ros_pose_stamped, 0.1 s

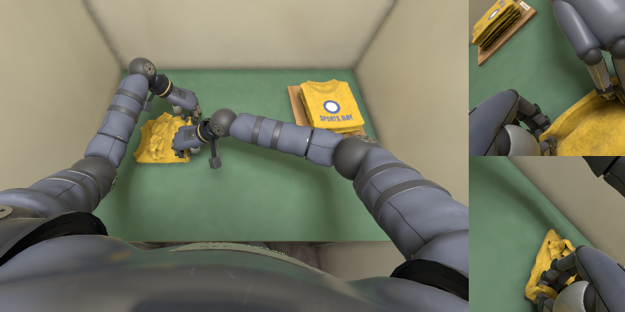R 410 203 807, 9 14 -99, -14 98 13, 3, tips 17 43 121, 23 60 125, 4 61 125, -13 56 122, -28 57 110. L 546 232 808, -2 7 -100, -14 99 8, 2, tips 16 -44 121, 19 -62 126, 4 -59 125, -12 -55 122, -27 -56 110. Base. Head 7 63. Camera 113 8 1426, 45 6 -89, 13 -99 0
right_pose: {position: {x: 0.4102, y: 0.2030, z: 0.8069}, orientation: {x: -0.069, y: 0.994, z: 0.067, w: 0.049}}
right_gripper: {position: 0.0028}
right_thumb: {thumb_x: 0.0170, thumb_y: 0.0426, thumb_z: 0.1214}
right_index: {index_x: 0.0231, index_y: 0.0601, index_z: 0.1254}
right_middle: {middle_x: 0.0039, middle_y: 0.0606, middle_z: 0.1248}
right_ring: {ring_x: -0.0127, ring_y: 0.0564, ring_z: 0.1220}
right_little: {little_x: -0.0276, little_y: 0.0571, little_z: 0.1096}
left_pose: {position: {x: 0.5457, y: 0.2325, z: 0.8077}, orientation: {x: 0.071, y: -0.997, z: -0.038, w: 0.005}}
left_gripper: {position: 0.0015}
left_thumb: {thumb_x: 0.0162, thumb_y: -0.0440, thumb_z: 0.1214}
left_index: {index_x: 0.0191, index_y: -0.0617, index_z: 0.1256}
left_middle: {middle_x: 0.0039, middle_y: -0.0594, middle_z: 0.1248}
left_ring: {ring_x: -0.0124, ring_y: -0.0545, ring_z: 0.1218}
left_little: {little_x: -0.0274, little_y: -0.0562, little_z: 0.1096}
base: {forward: 0.0000, left: 0.0000, turn_left: 0.000}
head: {pan: 0.131, tilt: 1.103}

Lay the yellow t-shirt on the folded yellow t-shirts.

right_pose: {position: {x: 0.4087, y: 0.2075, z: 0.8206}, orientation: {x: -0.069, y: 0.995, z: 0.057, w: 0.049}}
right_gripper: {position: 0.0000}
right_thumb: {thumb_x: 0.0191, thumb_y: 0.0676, thumb_z: 0.1079}
right_index: {index_x: 0.0204, index_y: 0.0413, index_z: 0.1177}
right_middle: {middle_x: 0.0049, middle_y: 0.0506, middle_z: 0.1207}
right_ring: {ring_x: -0.0130, ring_y: 0.0554, ring_z: 0.1212}
right_little: {little_x: -0.0276, little_y: 0.0565, little_z: 0.1096}
left_pose: {position: {x: 0.5454, y: 0.2366, z: 0.8215}, orientation: {x: 0.071, y: -0.997, z: -0.032, w: 0.004}}
left_gripper: {position: 0.0000}
left_thumb: {thumb_x: 0.0193, thumb_y: -0.0701, thumb_z: 0.1072}
left_index: {index_x: 0.0196, index_y: -0.0407, index_z: 0.1174}
left_middle: {middle_x: 0.0043, middle_y: -0.0498, middle_z: 0.1207}
left_ring: {ring_x: -0.0124, ring_y: -0.0536, ring_z: 0.1218}
left_little: {little_x: -0.0272, little_y: -0.0569, little_z: 0.1096}
base: {forward: 0.0001, left: 0.0000, turn_left: 0.000}
